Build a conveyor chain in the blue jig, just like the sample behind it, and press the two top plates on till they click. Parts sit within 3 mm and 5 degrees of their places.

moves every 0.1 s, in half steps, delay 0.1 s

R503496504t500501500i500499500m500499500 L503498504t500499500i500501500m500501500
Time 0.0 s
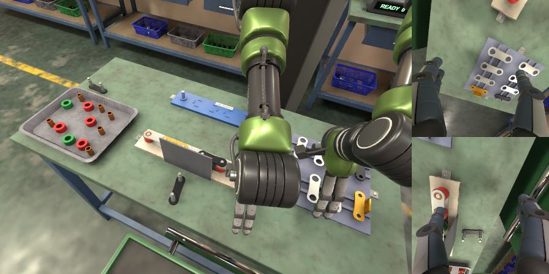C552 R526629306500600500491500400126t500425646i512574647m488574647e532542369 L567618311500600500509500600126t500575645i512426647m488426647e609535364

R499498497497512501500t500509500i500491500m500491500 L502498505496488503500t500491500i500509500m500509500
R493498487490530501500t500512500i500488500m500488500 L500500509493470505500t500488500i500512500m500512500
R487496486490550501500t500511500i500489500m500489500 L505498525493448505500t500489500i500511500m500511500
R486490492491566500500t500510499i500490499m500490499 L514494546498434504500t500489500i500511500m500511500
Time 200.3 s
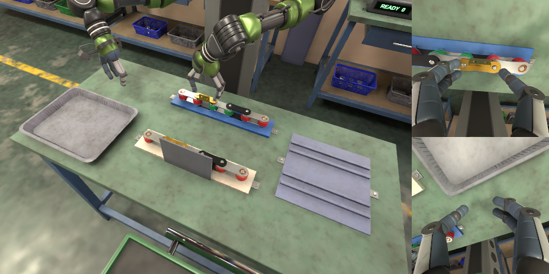C552 R428625412500600500429500571043t500469645i512530647m488530647e488568472 L505634406500600500409500542060t500538645i512460647m488461646e590569448

L498498504t500507500i500496500m500496500
hold
hold
L501500503i500496500
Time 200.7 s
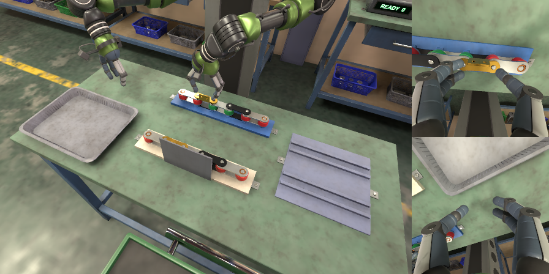C552 R428625412500600500429500571043t500469645i512530647m488530647e488568472 L504634407500600500409500542060t500539645i512461647m488462646e590569448

L501508503
L501516503
L502522501
L500522500
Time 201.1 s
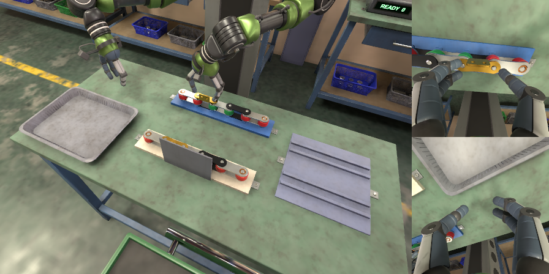C552 R428625412500600500429500571043t500469645i512530647m488530647e488568472 L504636407500600500409500542065t500542645i512459646m488460646e590569448

L500522500
L502522501
L502528501t500500501m500500501
L504532502
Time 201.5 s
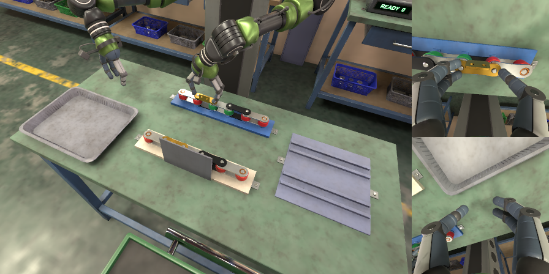C552 R429625412500600500429500571043t500469645i512530647m488530647e488568472 L504638407501600500409501542066t500542645i512458645m488459645e590569448

L504534502i500501502m500500502
hold
Lt500501500
L506532501i500503502
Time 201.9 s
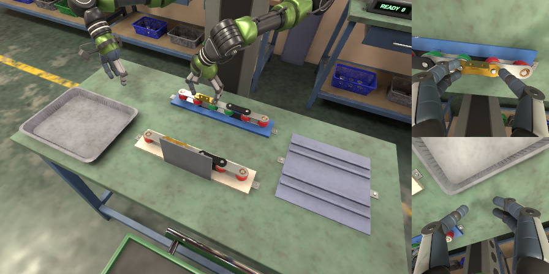C552 R429625412500600500429500571043t500469645i512530647m488530647e488568472 L503638407502600499409502541067t500542645i512457645m488458645e589569447

Li500503503m500502503
L506528501
L506508501i500504503
L510484499t500499501m500502503
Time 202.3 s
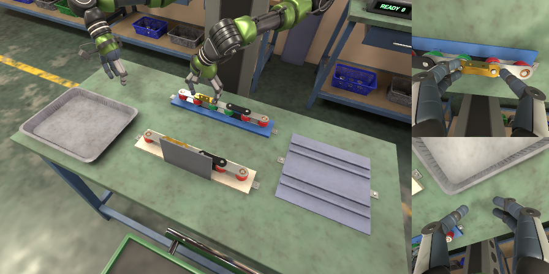C552 R429625412500600500429500571043t500469645i512530647m488530647e488568472 L503638407503600498409504541069t500543645i512458646m488458646e589569447

L528456490t500498501m500502502
L550434479
L580438466t500499500i500499499m500500499
L601464457t500500499m500499498
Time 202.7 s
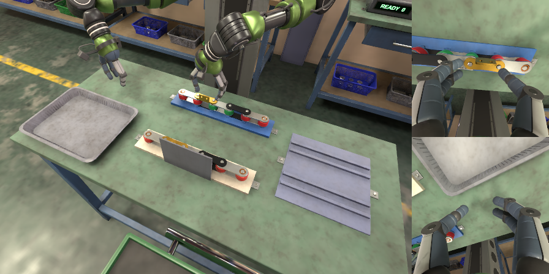C552 R428625412500600500429500571043t500469645i512530647m488530647e488568472 L509631404501600500409501542064t500542646i512461648m488460648e591569449

L613492452
L609512450
L588530459i500499499
L562542470
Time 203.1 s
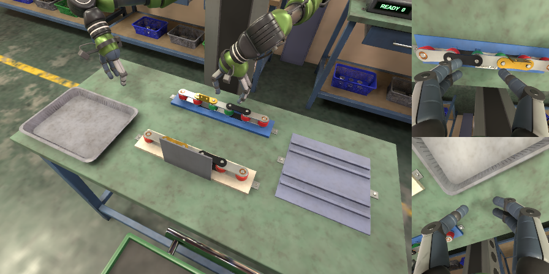C552 R429625412500600500429500571043t500469645i512530647m488530647e488568472 L527629396499600501409499542065t500542645i512460647m488459647e594567457

L534542484
L515534494
L504528500
L502524501
